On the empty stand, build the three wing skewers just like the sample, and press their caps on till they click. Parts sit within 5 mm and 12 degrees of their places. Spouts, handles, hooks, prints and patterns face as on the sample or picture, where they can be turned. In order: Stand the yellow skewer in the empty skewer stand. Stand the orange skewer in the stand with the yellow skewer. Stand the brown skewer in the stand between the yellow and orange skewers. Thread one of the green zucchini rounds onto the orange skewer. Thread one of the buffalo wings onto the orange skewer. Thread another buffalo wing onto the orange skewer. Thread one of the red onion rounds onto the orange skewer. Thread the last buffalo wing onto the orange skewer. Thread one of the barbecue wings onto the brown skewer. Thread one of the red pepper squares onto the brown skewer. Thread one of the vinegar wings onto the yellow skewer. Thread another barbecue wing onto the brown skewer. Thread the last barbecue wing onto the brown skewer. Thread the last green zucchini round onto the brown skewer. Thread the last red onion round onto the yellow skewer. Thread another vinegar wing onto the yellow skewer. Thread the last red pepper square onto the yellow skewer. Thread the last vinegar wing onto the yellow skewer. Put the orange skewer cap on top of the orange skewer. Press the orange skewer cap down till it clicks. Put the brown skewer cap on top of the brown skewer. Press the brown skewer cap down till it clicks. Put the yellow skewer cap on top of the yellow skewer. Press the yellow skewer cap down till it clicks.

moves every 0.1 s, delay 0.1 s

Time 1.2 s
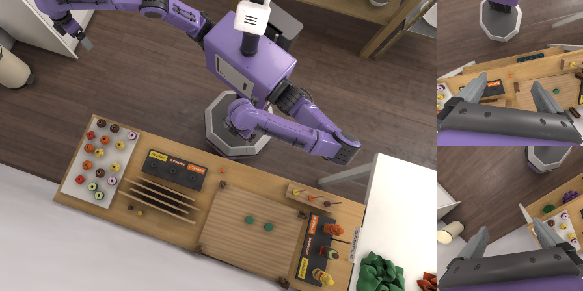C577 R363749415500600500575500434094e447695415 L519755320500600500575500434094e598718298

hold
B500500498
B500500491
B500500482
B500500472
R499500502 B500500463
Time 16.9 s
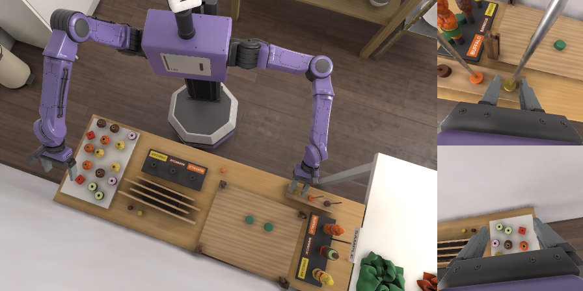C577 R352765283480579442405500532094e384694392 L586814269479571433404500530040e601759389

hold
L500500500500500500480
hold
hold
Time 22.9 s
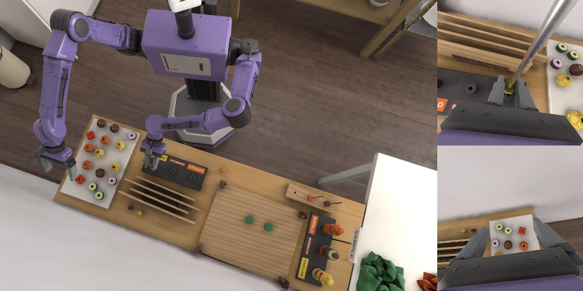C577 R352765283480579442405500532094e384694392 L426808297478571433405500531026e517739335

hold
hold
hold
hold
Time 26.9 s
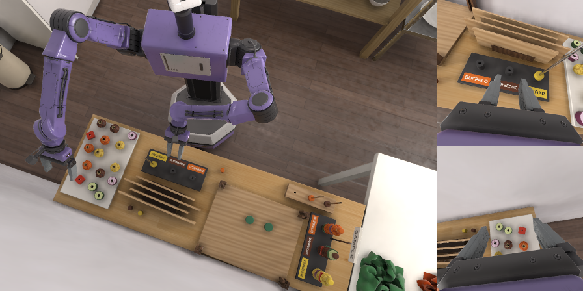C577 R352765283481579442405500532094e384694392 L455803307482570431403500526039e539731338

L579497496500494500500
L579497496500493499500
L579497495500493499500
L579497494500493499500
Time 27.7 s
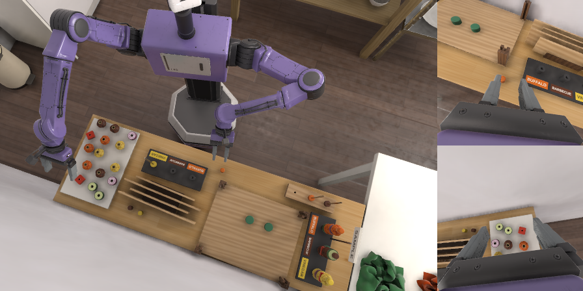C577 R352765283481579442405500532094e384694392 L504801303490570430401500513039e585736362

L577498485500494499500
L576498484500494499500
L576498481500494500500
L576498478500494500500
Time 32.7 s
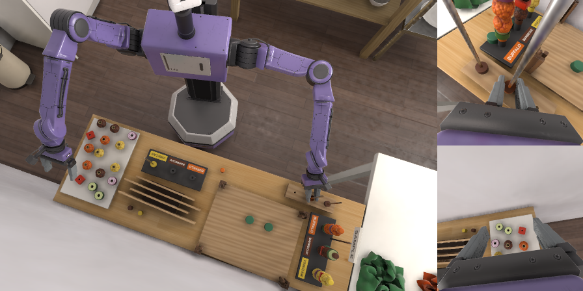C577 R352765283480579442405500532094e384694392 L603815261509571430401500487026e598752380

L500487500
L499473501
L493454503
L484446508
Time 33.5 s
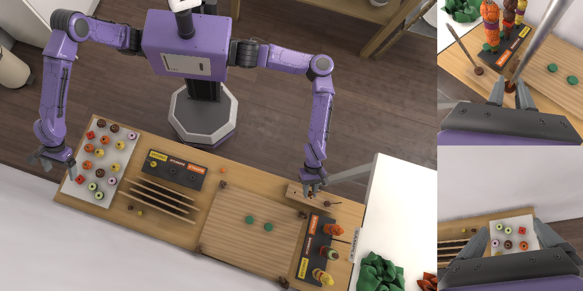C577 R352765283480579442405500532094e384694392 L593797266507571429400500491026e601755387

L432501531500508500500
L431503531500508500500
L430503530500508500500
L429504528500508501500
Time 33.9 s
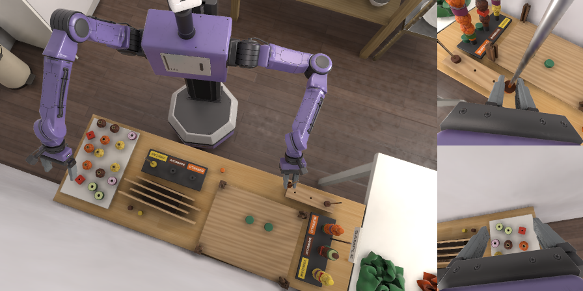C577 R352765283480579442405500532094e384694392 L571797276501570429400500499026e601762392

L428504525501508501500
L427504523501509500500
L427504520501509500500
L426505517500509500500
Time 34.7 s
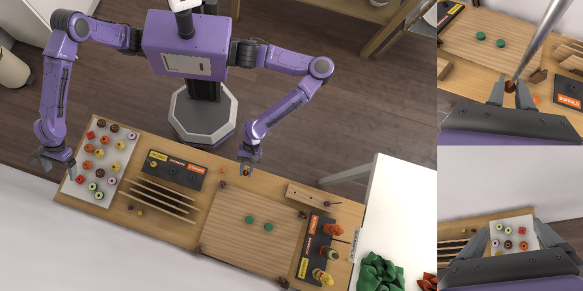C577 R352765283480579442405500532094e384694392 L526799287489571430401500517026e597746379

L424504504500509500500e457468447
L423505503500508500500
L424505499500509501500
L425507495500508501500
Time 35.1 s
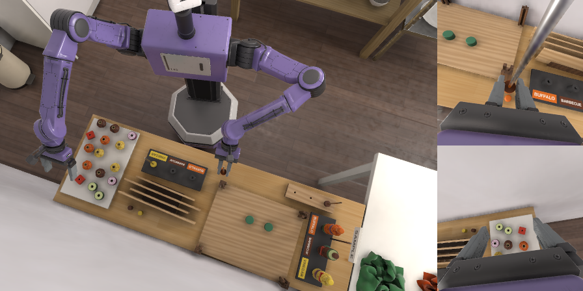C577 R352765283480579442405500532094e384694392 L502801288483571432403501525026e585734363

L427510487500506501500
L431512481
L441513479
L454511480
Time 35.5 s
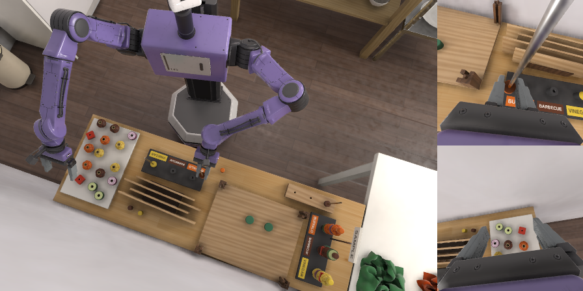C577 R352765283480579442405500532094e384694392 L479804284479571433405501531026e566730348

L472506486
hold
R501499501
hold
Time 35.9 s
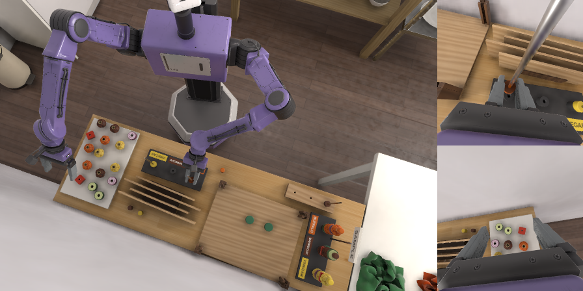C577 R352765283480579442405500532094e384694392 L470807280478571433405500531026e555732341

L500500499
hold
hold
hold
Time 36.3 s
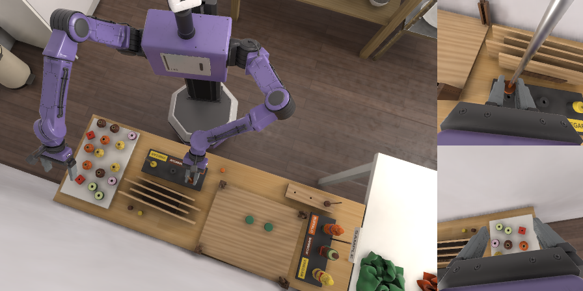C577 R352765283480579442405500532094e384694392 L470807280478571433405500531026e555732341

hold
L500501504
L500502508
L500503511
L500504511
hold
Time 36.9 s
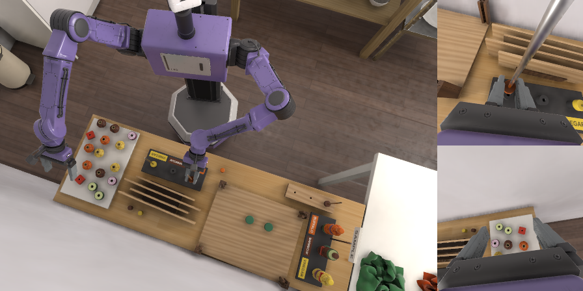C577 R352765283480579442405500532094e384694392 L470807282478571433405500531026e555732341

L500501504
hold
L500500501
hold
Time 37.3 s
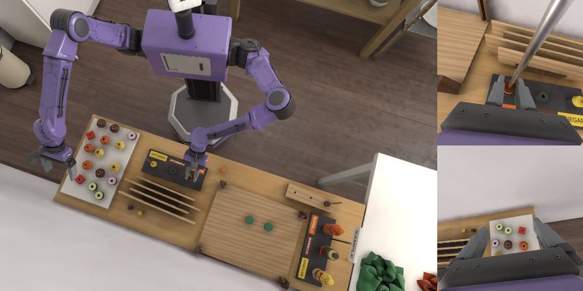C577 R352765283480579442405500532094e384694392 L470808284478571433405500531026e555732341

hold
L500501500
L500503500
L500506500
L500507501
L500508501
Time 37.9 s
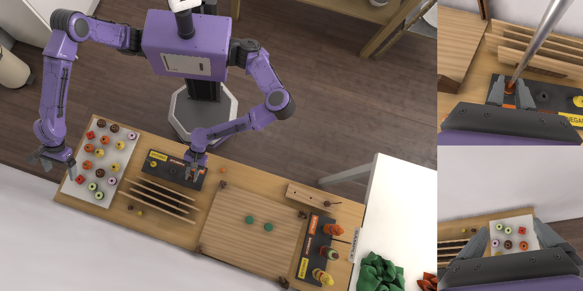C577 R352765283480579442405500532094e384694392 L470809284478571433405500531026e555733341

L500508501
L501508499
L500508499
L501507499
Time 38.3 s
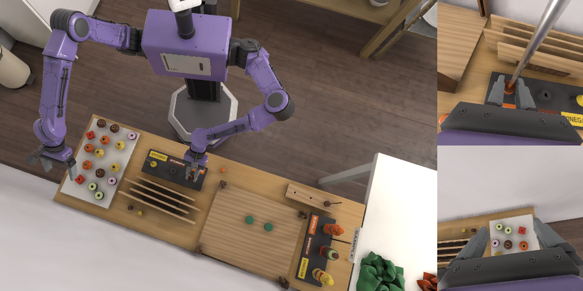C577 R352765283480579442405500532094e384694392 L470812284478571433405500531026e554734340

L501508499
L501508499
L500508499
hold
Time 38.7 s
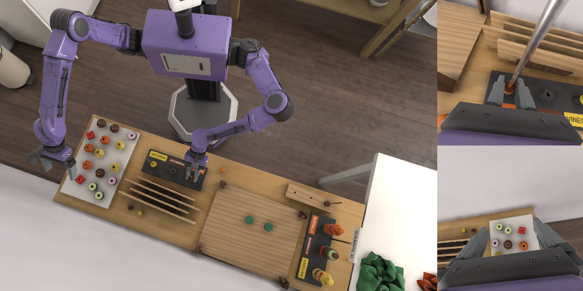C577 R352765283480579442405500532094e384694392 L470814284478571433405500531026e554735340

L500500500
L500500499
hold
hold
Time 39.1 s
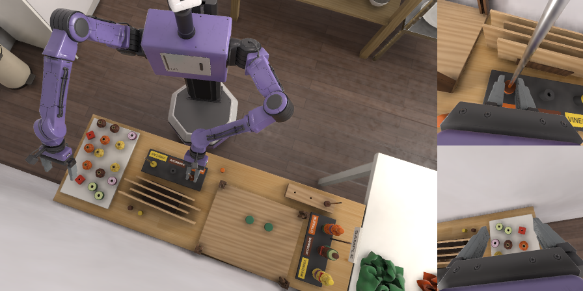C577 R352765283480579442405500532094e384694392 L470814284478571433405500531026e554736339

hold
hold
L501500499500500500513
hold
hold
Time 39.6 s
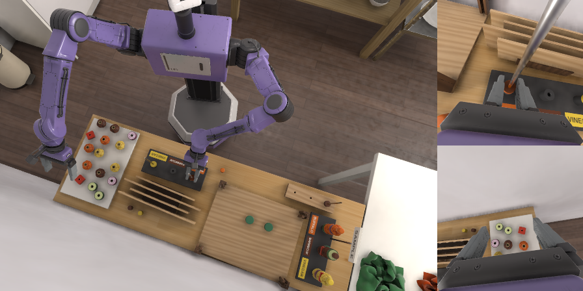C577 R352765283480579442405500532094e384694392 L470814284478571433405500531039e554736339

hold
hold
L503497508
L507493519
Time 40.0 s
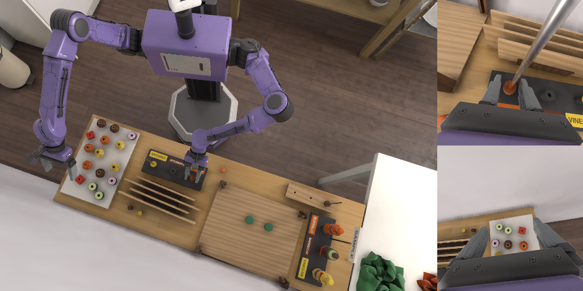C577 R352765283480579442405500532094e384694392 L470814284478571433405500531039e554736339

L519489529
L533486534
L548486527500497500500
L558490514500492500500
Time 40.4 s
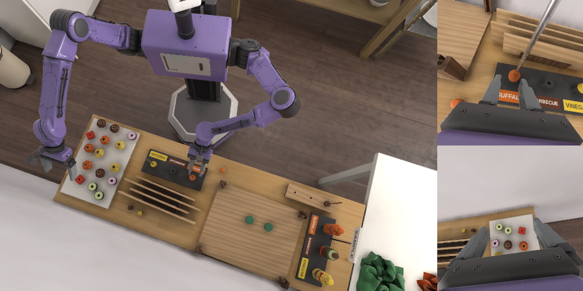C577 R351765283481579442405500532094e384694392 L476811292478571433405500531039e560733343

L565494499500488500500
L569497489500487500500
L572498485500487500500
L573499484500488500500
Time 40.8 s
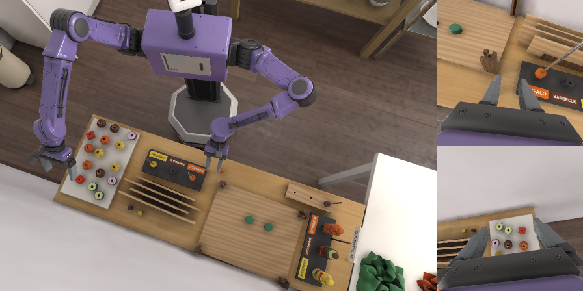C577 R352765283481579442405500532094e384694392 L497809293485570431402500521039e575733353

L574498483500488500500
L574498483500488500500
L574498483501487499500
L573499483501487499500
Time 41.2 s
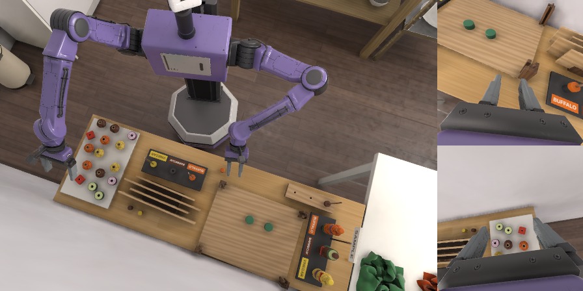C577 R352765283481579442405500532094e384694392 L520808287494570429400499508039e589739366

L573499483500488499500
L574499483500488500500
L574498484500488500500
L573498484500488500500
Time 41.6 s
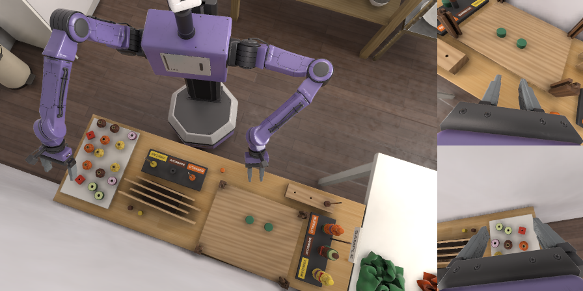C577 R352765283481579442405500532094e384694392 L543808282503571429400500495039e597747378

L573498484500488500500
L573498484500488499500
L573498484500488499500
L573498484500488499500
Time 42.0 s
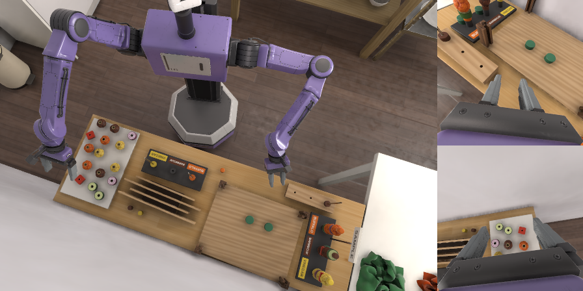C577 R352765283481579442405500532094e384694392 L566807277512571431402500482039e600756387

L573498484500488500500
L573497484500488500500
L573497484499488500500
L572497484499488500500
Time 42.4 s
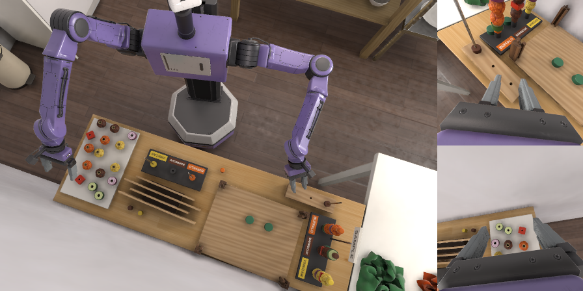C577 R352765283480579442405500532094e384694392 L590807272521571433405500469039e601758389

L567499483500489499500
L560502481500490499500
L548505477500492499500
L536510474
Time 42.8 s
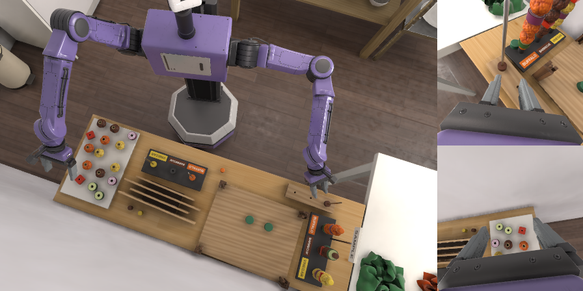C577 R352765283480579442405500532094e384694392 L611807267529571436409500459039e600754385

L522509477
L511506485
hold
hold
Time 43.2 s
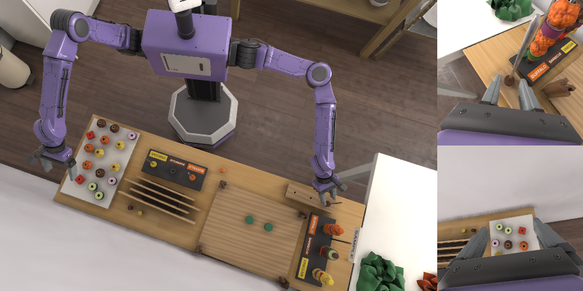C577 R352765283480579442405500532094e384694392 L619809260531571437410500456039e596748376

hold
hold
hold
hold
L500502499
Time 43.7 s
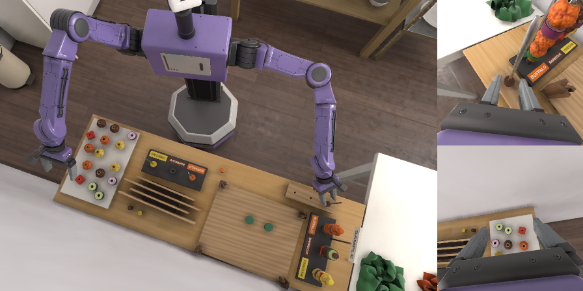C577 R352765283480579442405500532094e384694392 L619809260531571437410500456039e596747375

L502507495
L504513491
L506517487
L506517487
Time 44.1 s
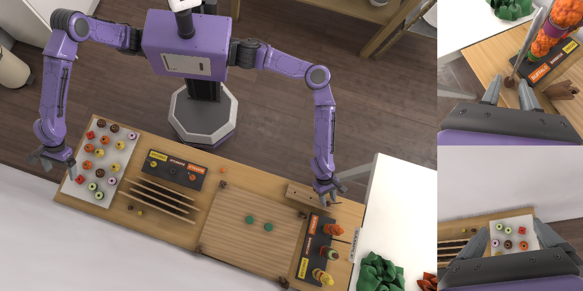C577 R352765283480579442405500532094e384694392 L619812258531571437410500456039e595747373

L504512490
hold
hold
L500499500500500500481
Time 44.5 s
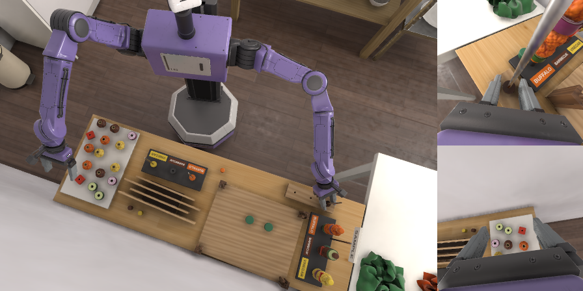C577 R352765283480579442405500532094e384694392 L621816255531571437410500456039e592748368

hold
hold
hold
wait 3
L500487500
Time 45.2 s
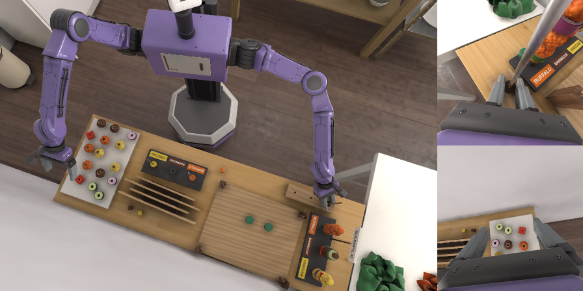C577 R352765283480579442405500532094e384694392 L621816255531571437410500456026e592748368

L498474501
L488462506500501500500
L474460512500503500500
L457470519500506500500
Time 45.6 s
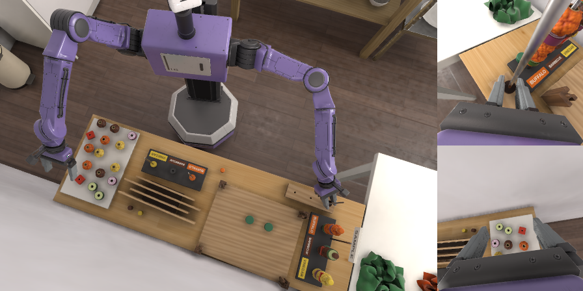C577 R352765283480579442405500532094e384694392 L619808256531571437410500456026e593746370

L444484524500508500500
L435496527500510500500
L431501529500510500500
L429502529500511501500
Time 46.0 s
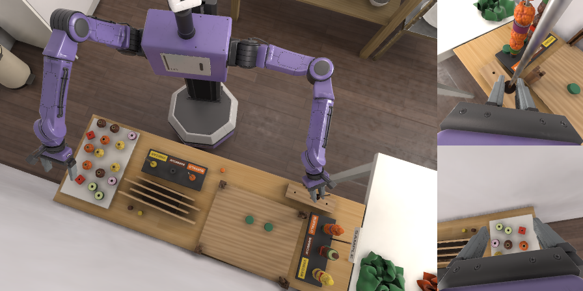C577 R352765283480579442405500532094e384694392 L602802263526571434407500464026e598748380

L429502530500511501500
L429501530500511501500
L429502530500511500500
L429502529500510500500
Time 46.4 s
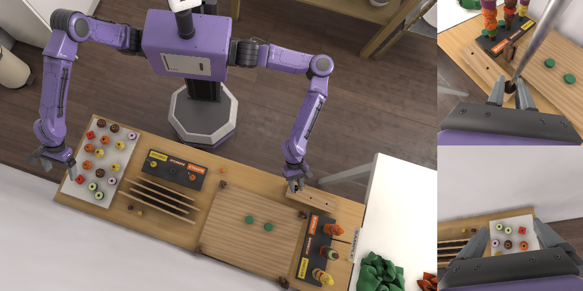C577 R352765283480579442405500532094e384694392 L580803272518571432403500475026e601756387

L428502528500510500500
L428502526500510500500
L427502525500511500500
L427502523500511501500
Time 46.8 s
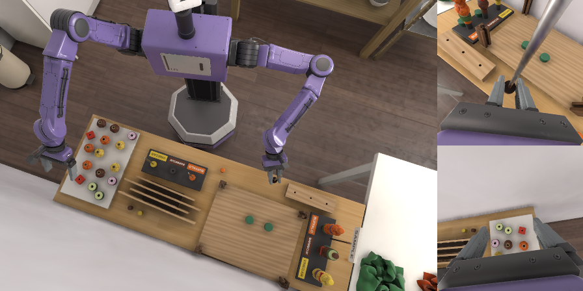C577 R352765283480579442405500532094e384694392 L558803281511570430401500485026e601756388

L426503521501511501500
L426503518501511501500
L425503516501511500500
L424503514500511500500
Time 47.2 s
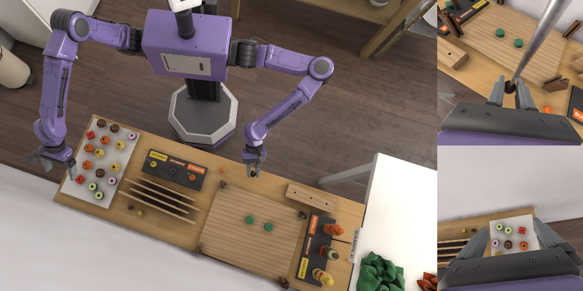C577 R352765283480579442405500532094e384694392 L535804287502571429400500497026e597745379

L424502512500511500500
L423502511500512501500
L424502510500512501500
L423502509500511501500
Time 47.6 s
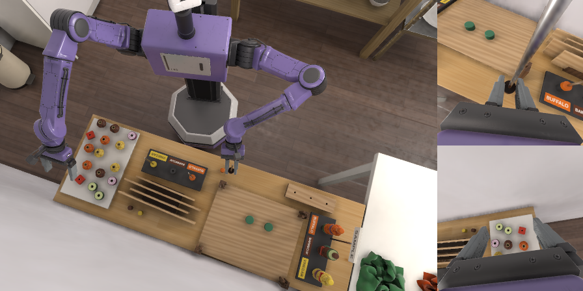C577 R352765283480579442405500532094e384694392 L511805291494571429400501509026e585733364

L423502509500511501500
L423501508500511500500
L424501508500511500500
L424501504500511500500
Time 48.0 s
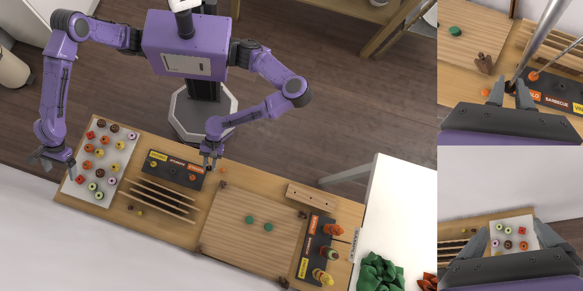C577 R352765283480579442405500532094e384694392 L487806293486571431402501520026e569728351

L424502500500511501500
L425502492
L429502485500505501500
L439501481
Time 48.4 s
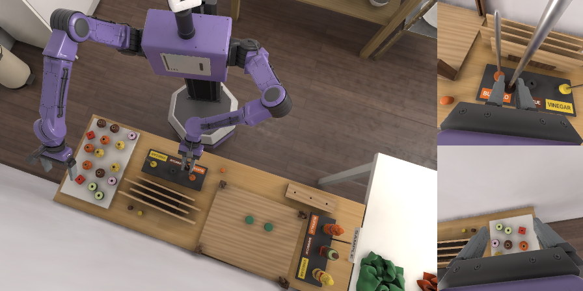C577 R352765283480579442405500532094e384694392 L463806293479571433405500530026e551728341

L452501481
L471500486
hold
L496499496
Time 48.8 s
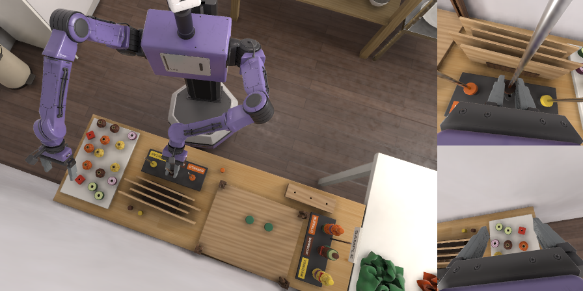C577 R351765283480579442405500532094e384694392 L448807288478571433405500531026e535731337

hold
hold
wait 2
L501501504
L501502509
